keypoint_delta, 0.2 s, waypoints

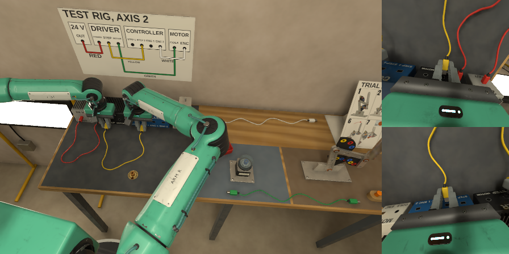R -181 817 630, 0 100 -1, -100 0 5, 15. L -339 816 641, 0 100 0, -100 0 5, 15. Base. Camera 863, 3 79 62, 100 -4 0

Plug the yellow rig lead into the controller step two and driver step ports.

R500500500493499500507499499 L500500500514499499485499500 B500500500
